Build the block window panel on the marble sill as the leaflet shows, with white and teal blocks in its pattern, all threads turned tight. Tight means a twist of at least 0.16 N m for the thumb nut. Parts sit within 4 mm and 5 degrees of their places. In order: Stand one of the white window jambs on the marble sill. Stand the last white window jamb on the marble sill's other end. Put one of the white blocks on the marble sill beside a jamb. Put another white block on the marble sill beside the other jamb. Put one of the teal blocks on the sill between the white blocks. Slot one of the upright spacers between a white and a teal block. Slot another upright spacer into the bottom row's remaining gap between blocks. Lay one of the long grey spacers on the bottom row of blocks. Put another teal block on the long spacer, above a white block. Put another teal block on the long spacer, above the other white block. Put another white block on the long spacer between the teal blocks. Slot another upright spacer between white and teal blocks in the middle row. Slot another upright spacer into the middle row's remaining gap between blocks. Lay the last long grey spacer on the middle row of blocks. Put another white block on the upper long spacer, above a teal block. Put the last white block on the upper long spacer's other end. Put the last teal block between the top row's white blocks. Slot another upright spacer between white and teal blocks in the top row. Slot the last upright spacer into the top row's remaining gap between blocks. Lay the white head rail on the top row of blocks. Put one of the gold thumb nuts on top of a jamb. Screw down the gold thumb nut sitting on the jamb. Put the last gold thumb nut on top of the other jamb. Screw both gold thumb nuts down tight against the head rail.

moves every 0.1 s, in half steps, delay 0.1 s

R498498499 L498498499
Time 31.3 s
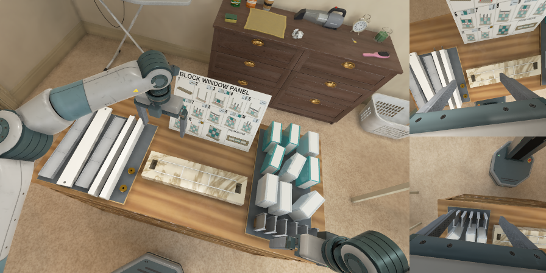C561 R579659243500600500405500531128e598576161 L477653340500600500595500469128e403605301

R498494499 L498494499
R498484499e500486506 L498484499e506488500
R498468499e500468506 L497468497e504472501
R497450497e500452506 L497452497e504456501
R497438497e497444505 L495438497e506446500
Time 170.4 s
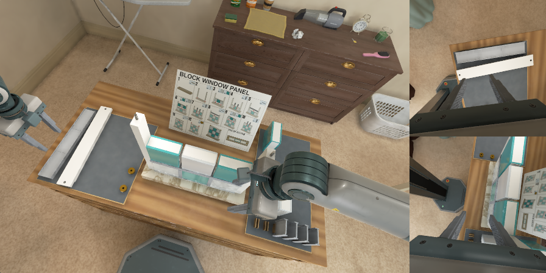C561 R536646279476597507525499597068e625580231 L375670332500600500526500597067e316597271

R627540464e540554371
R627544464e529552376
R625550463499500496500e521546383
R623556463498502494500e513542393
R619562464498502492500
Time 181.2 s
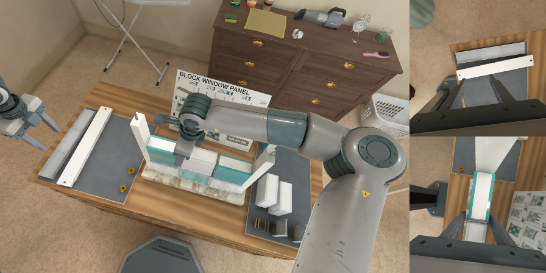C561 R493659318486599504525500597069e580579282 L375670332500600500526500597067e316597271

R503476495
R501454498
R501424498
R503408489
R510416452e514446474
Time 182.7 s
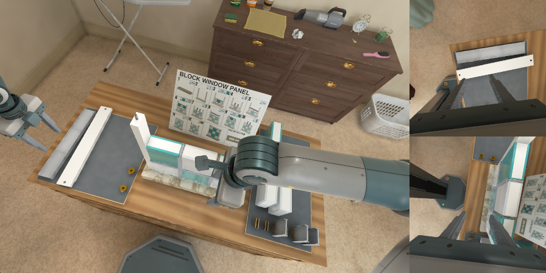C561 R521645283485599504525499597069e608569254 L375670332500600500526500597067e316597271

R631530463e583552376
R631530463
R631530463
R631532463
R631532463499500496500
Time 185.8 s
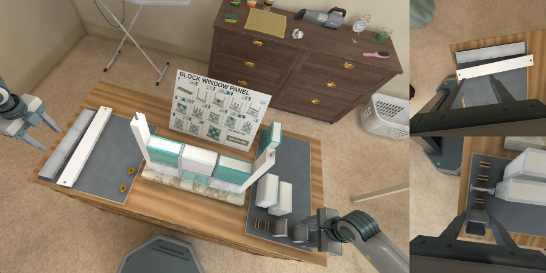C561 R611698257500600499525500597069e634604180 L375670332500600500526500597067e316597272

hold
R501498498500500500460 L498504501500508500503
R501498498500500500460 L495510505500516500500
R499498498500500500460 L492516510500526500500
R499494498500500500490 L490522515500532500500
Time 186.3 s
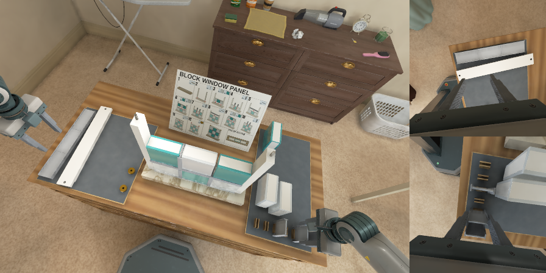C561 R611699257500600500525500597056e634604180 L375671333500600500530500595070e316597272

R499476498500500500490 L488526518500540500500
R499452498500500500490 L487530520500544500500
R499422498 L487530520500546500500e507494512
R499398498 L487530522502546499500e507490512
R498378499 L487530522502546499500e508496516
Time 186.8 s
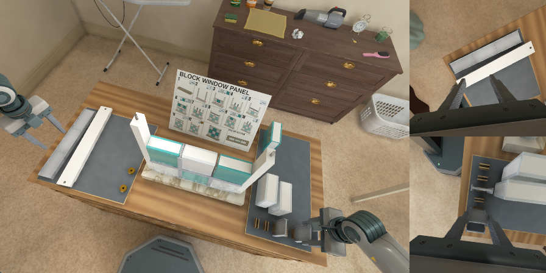C561 R611693257500600500525500597056e634603178 L373677337500600499556501583070e317598274

R494368500 L487530522502546499500e511498518
R472370505 L487532522500548500500
R447380510 L485532523500548500500
R416398520 L485532523500548500500e509508518
R397414525 L485532521502546499500e508512514
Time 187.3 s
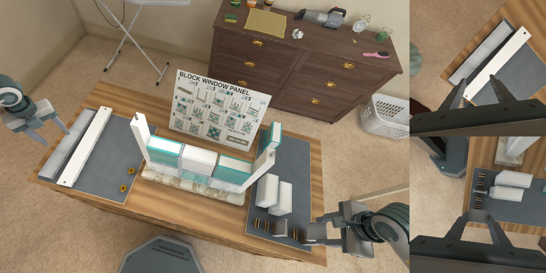C561 R607666258500600501526499597056e634599177 L370684342500600500581500558070e319597277

R385424526 L487532520502546499500
R381426528e497446604 L487532522502546499500
R379428528e490436610 L487530522500546500500
R380432530e481428617 L487530522500546500500
R380434532 L487530522500546500500
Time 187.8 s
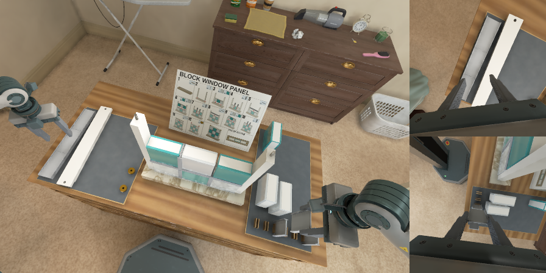C561 R586650263501600500525500597056e634589197 L367690347500600500595500530070e321599280

R379436534 L487532520502548499500
R377438535 L487532520502546499500
R377440535e442424625 L489532520502546499500
R377440537e434422619 L488536518501542502500
R378440539e425422613 L490540515501536502500
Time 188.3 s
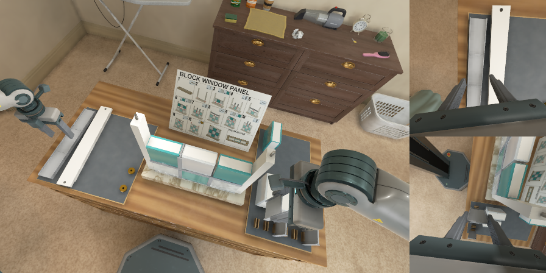C561 R557635272501600500525500597056e626573223 L364698352500600500600500492070e323600284

R380442540e417430609 L494544510500524500500
R384446547e414438604 L499542504502512499500
R400456566e414452597 L500530500502504499500
R417468586
R443484604
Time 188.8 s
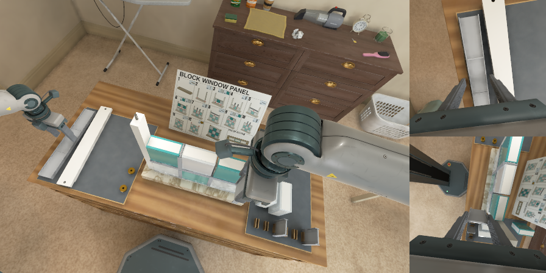C561 R532623282501600500525500597056e608557247 L363708355500600500597500475070e326602288

R466500615
R484514610
R492526595e462522552
R498534561
R499538529 L501496496
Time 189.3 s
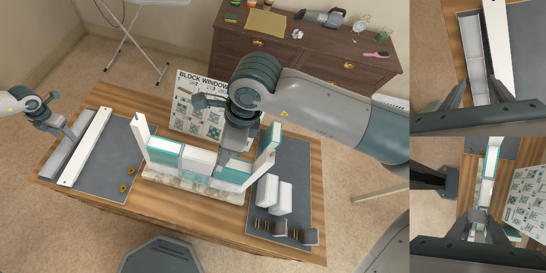C561 R523623306500600499526501597056e596559262 L363708355500600500597500475070e326602288

R503528505
hold
hold
hold
hold
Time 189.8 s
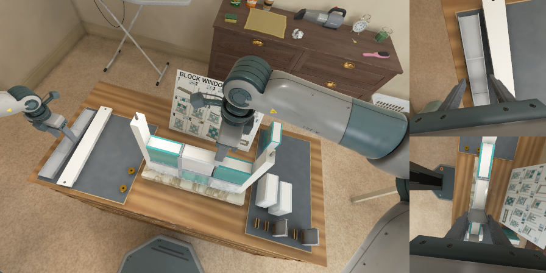C561 R523629310500600500525500597056e595561264 L363708355500600500597500475070e326602288

hold
R501498498
hold
R503498497 L503496497
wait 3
R503504497 L502514499
R503510497 L502530501
R504518499 L502544499
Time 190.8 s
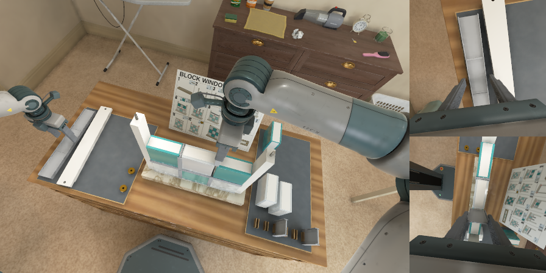C561 R523629310500600500525500597056e595561264 L363709355500600500597500475070e326602288

R502520499e500510506 L502542499e513524517
R501520498e500512506 L499530498e509522510
R501520496
R501530496
R501540498
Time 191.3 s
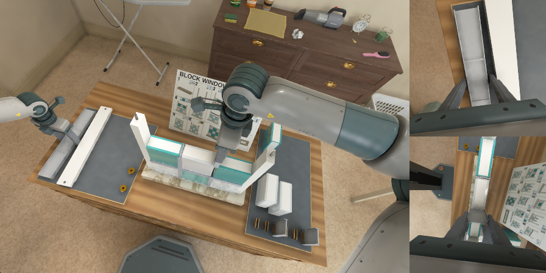C561 R523633310500600500525500597056e596563265 L363717355500600500597500475070e328606290

R501554498
R501562498
R501568496
R501568498
R503568495
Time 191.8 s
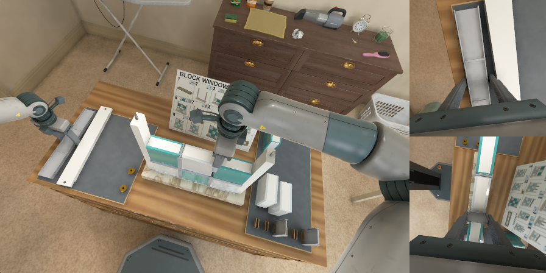C561 R523645310500600500525500597056e596570267 L363717355500600500597500475070e328606290

R501564498e501534512
R501556498
R501544498
R501526496
hold
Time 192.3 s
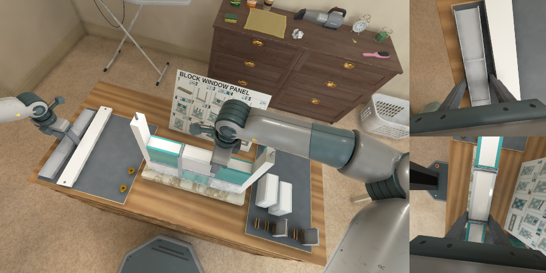C561 R523659310500600500525500597056e597577270 L363717355500600500597500475070e328606290

R501504498
hold
hold
R501504498500500500511 L501498498500500500460
L501498498500500500460
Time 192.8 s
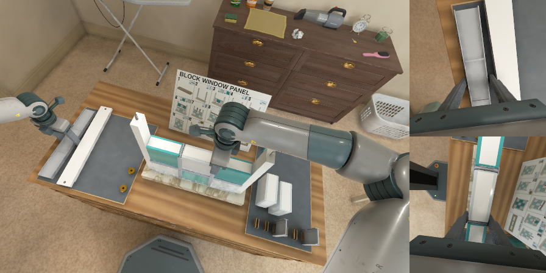C561 R523659310501600500525500597056e597578270 L363717355500600500597500475070e328606290

L501496498500500500460
L501496498500500500490
R501486496 L501496498500500500490
R501466496 L501496498500500500490
R503436495 L501486498
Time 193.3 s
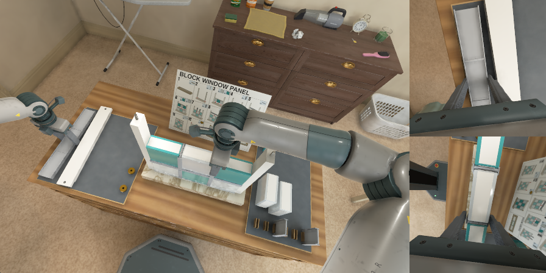C561 R523659310501600500525500597067e597578270 L363717355500600500597500475057e328606290

R503410495 L501466498
R505408474500510500500e505444474 L503440495501496502500
R512428437500524500500 L506416492500488500500
R518458404500538500500 L509406487500476500500
R524478388500544500500 L512408484500466500500
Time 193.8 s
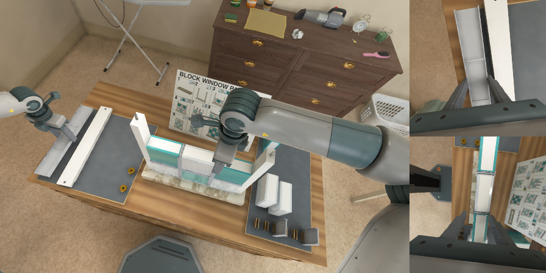C561 R524643304501600500533500594067e598568265 L363707355500600500598500479057e326604288

R531492390500548500500 L514420482500458500500
R540500400498548501500 L516428481500454500500
R553508413498548501500e554500432 L515432479500454500500
R565514427498548501500e559506424 L515432479500454500500
R581520439500548500500e564518415 L515432479500454500500
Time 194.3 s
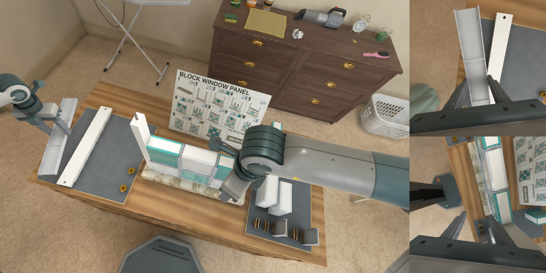C561 R532642283501600500564499577067e608565252 L366691351500600500599500510057e322600282

R593528452500548500500e567534410 L517430477500454500500
R602534463500548500500e567544403 L522430475500454500500
R607538467498548501500e564548398 L526428474500454500500
R606538472498548501500 L534428470501454502500
R605540476500548500500 L539426467501456502500
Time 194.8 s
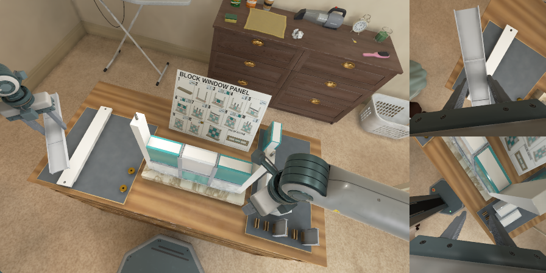C561 R552649274500600500587500549067e623571231 L370676347500600501590500544057e320598279

R603546481499548498500 L551424459501456502500
R600552488499548498500 L562422452502456501500
R596556497499546498500 L574424445503456503500e519470524
R594562504501546498500e518542443 L585426440503460505500e523460531
R590568511501548498500e515540455 L595430435502464506500
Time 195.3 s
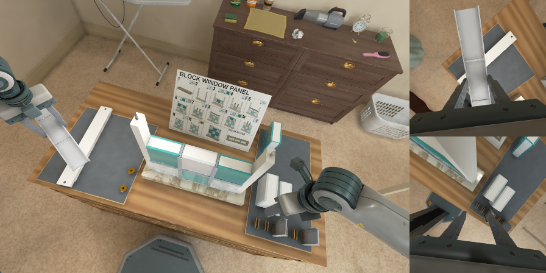C561 R574660272500600499599500515067e632584211 L383660337497600502570501571057e320594279

R587572516502548499500e508534469 L598432434503468505500
R580576520502544499500 L600436434503468505500
R569576519502540499500 L600436434503470505500
R551572513501530498500 L602436433502470506500
R529562507 L602436433502470506500
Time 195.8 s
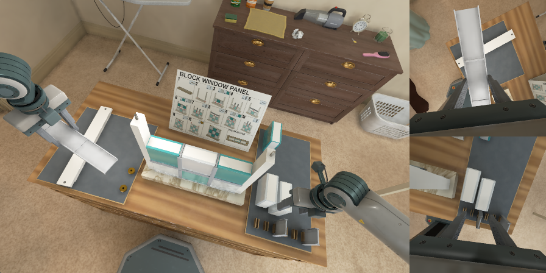C561 R591676276500600500598500482067e634591204 L404646324491600504550501587057e329584289

R511544501 L604438433502470506500e593418568
R502524499500502500500 L607442436503472505500e604412565
L610450440503476505500e618412564
L615458442503482505500e632414560
L620468447502486508500e646420558
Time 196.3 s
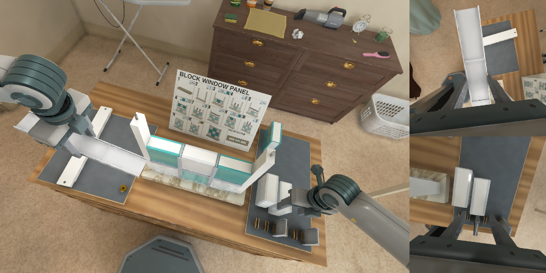C561 R594684277500600500597500477067e634595205 L427634311485599505531500595057e349566304

L626476452502492508500e659428553
L629484457502496508500e668438546
L630490459502498508500e669448538
L629494464502500508500e669458527
L629494464502500508500e668468517
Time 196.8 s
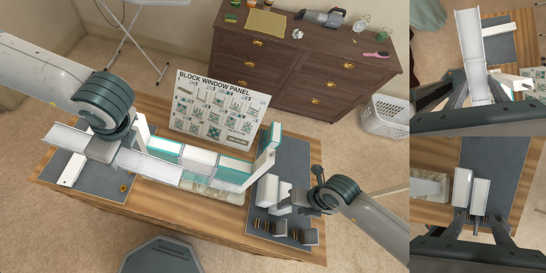C561 R594684277500600500597500477067e634595205 L454630301478597506525500597057e383550314

L627496464502500506500e665474506
L625494465502500506500e661480497
L623496471502500506500e651490491
L620498478e640500488
L613500489501500502500
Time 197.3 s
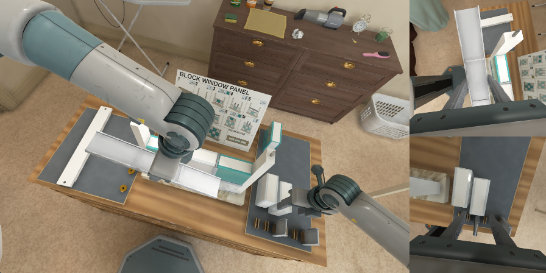C561 R594684276500600500597500477067e634595205 L482629294472596507525500597057e419544315

L605502497
L585502502
L565502503
L540500502
L519500501
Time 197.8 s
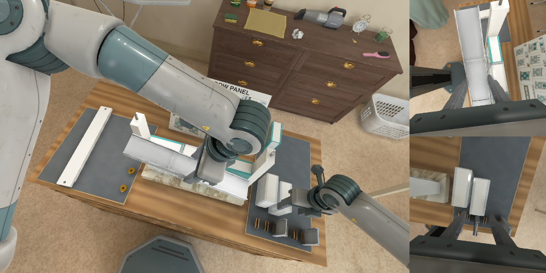C561 R594684277500600500597500477067e634595205 L502630294471595507525501597057e440546313

L504498499
hold
hold
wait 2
R496498499 L496498499
R494498500 L494498500
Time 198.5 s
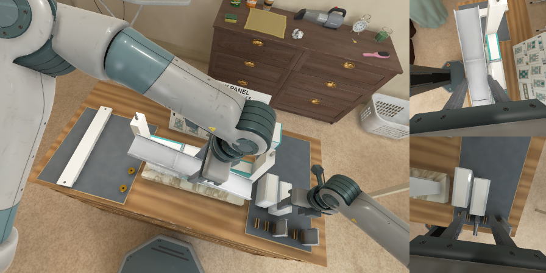C561 R594684277500600500597500477067e634595205 L504630294472596507525500597057e443547312

hold
hold
hold
L497498497
R497500497502500499495 L498498499
R497512497 L500500515502500501500
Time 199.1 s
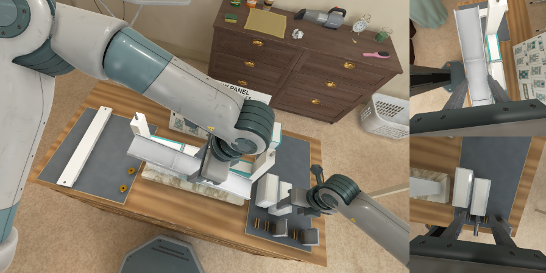C561 R594684277500600500597500477067e634595205 L503630294472596507525500597057e442547312

R497530497 L505502534
R498546499 L511502555
R498556501 L516502568
R498554499e499514519 L517500578e505520509
R498546499 L516500576501500498500e505520509
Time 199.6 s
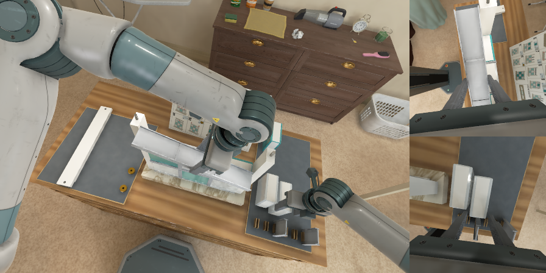C561 R594690276500600500597500477062e634597206 L505631301471595508525500597057e443550314

R499526496 L512514555499502490500e488524516
R498510499 L506534531497502480500e466532528
L501548510495500472500e447538535
R496498499 L499554502492500469500e438542537
L498552499492500469500
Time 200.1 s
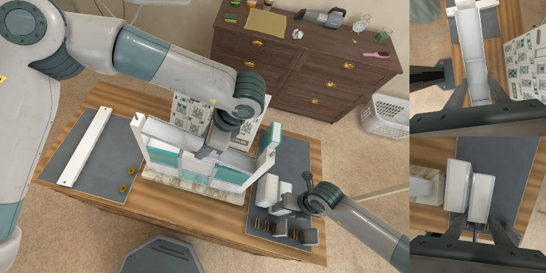C561 R594698276500600500597500477062e634598208 L508636314480598506526499597057e438555318

L499548498492500471500
L499540498494500479500
L499532496496500486500
L497524497
L498520499
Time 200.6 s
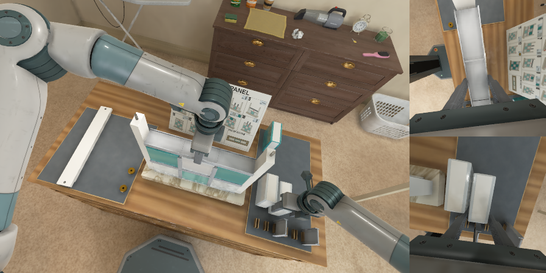C561 R594698277500600500597500477062e634599208 L509646314498600501526500597057e427563324

L498518499
L498514499
L496508499
L496504499
hold
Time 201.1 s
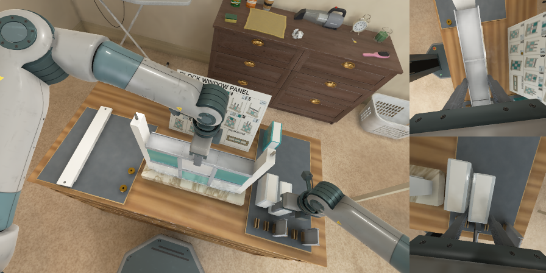C561 R594698276500600501597500477062e634598208 L509650314500600500526500597057e426566325

hold
R498498499500500500460 L498502499500500500512
R498498499500500500460
R498498499500500500460
R498498499500500500490
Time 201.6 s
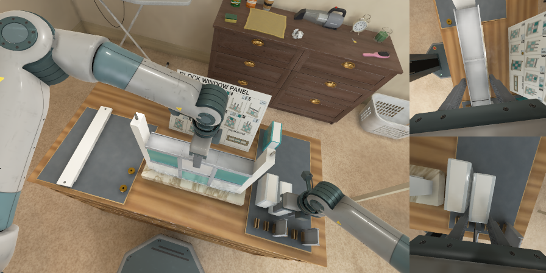C561 R594698276500600500597500477049e634599208 L509651314500600500525500597069e426566325

R498498499500500500490 L497490497
R498498499500500500490 L497470497
R499498498 L491450490500502500500
R505498497 L477434477500508500500
R509498495 L459438453500516500500
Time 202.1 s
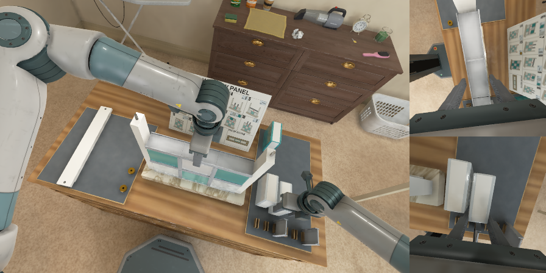C561 R594698276500600500597500477049e634599208 L508646313500600500526500597069e425564325

R511498495 L437456426500524500500e456464489
R511498495 L416478411500530500500
R513498494 L400494411500536500500
R511498495 L386508431498538501500
L377524458499540502500
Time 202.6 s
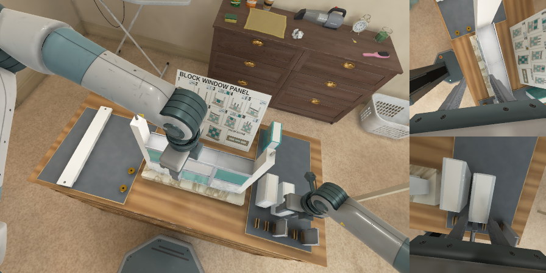C561 R597698276500600501597500477049e634599206 L493639298500600501545499589069e415557322

L372538486499540502500e386542508
L370548510499538502500e374550502
L372552524498536501500e366558494
L375552529498534501500e364564487
L375554529499534502500e364570480
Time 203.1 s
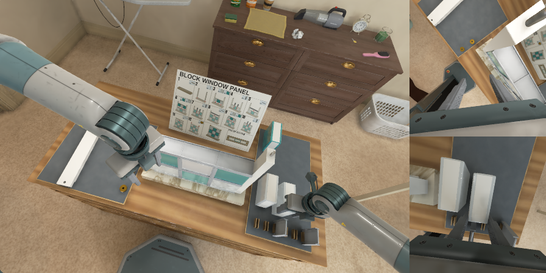C561 R597698276500600500597500477049e634599205 L466648297500600501569499573069e389565323

L376554531501534502500e365566468
L376554533501534502500e366566457
L380556538501534502500e366564447
L384558545501536502500e376564440
L390560554501536502500e388562437
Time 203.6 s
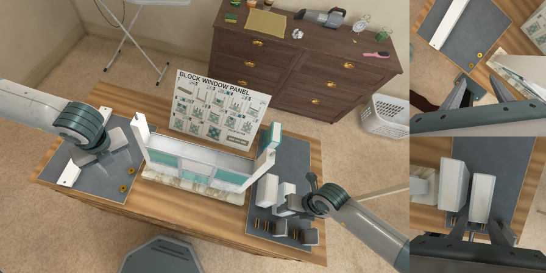C561 R597698276500600500597500477049e634599205 L440660305500600500585500553069e359579315

L397560563501536502500e402556437
L403562569501536502500e418548441
L407564577502534499500
L410564580502534499500
L410564582502534501500
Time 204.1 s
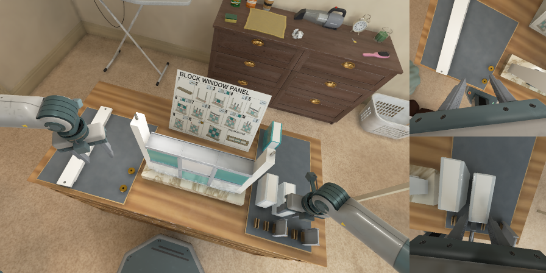C561 R597698276500600500597500477049e634599205 L419674319500600500596500529069e338591301

L412564581502536501500
L413564583502536501500
L414564583502536501500e483520482
L413562583502534501500e491514490
L414562583502534501500
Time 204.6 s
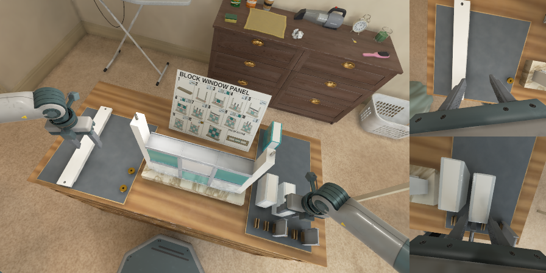C561 R597698276500600500597500477049e634599205 L399688337500600500600500503069e330599293

L420562579502532499500
L429564569500530500500
L447562551502522499500
L470556529502514501500
L490542511
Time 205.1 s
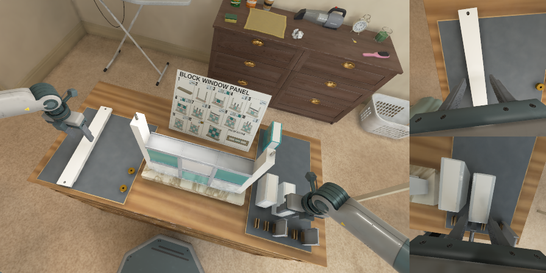C561 R597698276500600500597500477049e634599205 L384701352500600499598500482069e330603293

L501522502
L502508499
hold
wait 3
L502498499
hold
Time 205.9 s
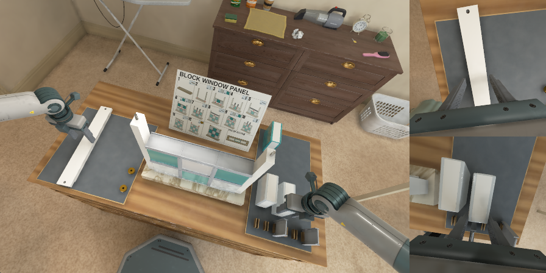C561 R597698276500600500597500477049e634599205 L383707353500600500598501480069e331605295

hold
L501498498
hold
hold
R499498498500500500512
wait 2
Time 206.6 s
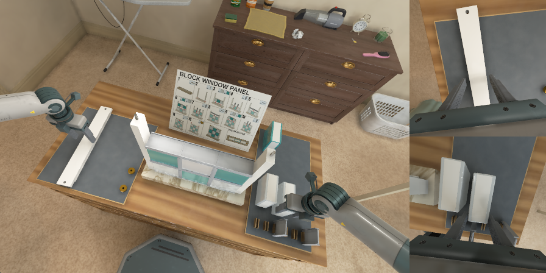C561 R597698276500600500597500477061e634599205 L384707353500600500598501480069e332605295

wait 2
R502498506504500499500
R504498514508500498500
R506496523514500496500
R508496529517500495500
R509496535521498494500
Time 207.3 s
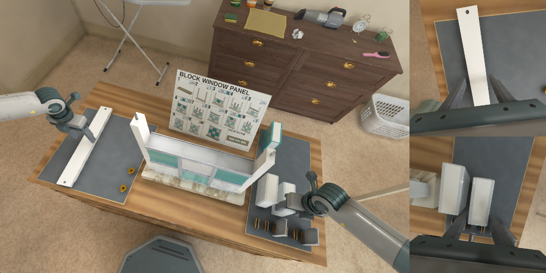C561 R598697278501600504597500477061e634599205 L384707353500600500598501480069e332605295

R510496537522498496500
R510496537524500496500
R510496537522500496500e499500498
R509496533519500495500
R507496527517500495500
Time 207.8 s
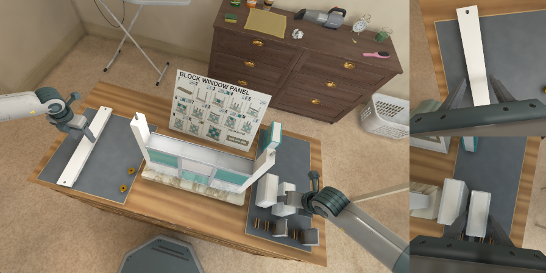C561 R600697287505598521597500477061e634601202 L384706353500600500598501480069e332605295

R505496517
hold
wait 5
R501500498
hold
hold
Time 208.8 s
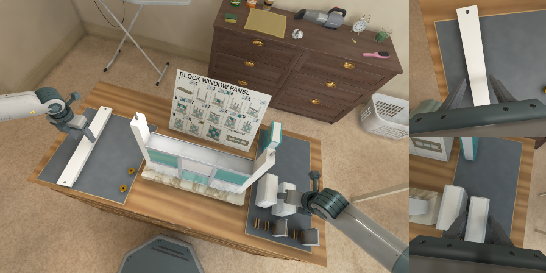C561 R601697290506596527597500477061e634601202 L384707353500600500598501480069e332604295

hold
R499498498500500500460
R499498498500500500460
R501498498500500500460
R501498498502500499490
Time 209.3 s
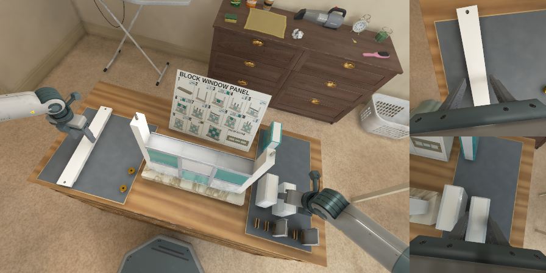C561 R601697290506596527597500477049e634601202 L384707353500600500598501480069e332604295

R501498498500500500490
R499498498500500500490
R499496498
R499478498
R499456498
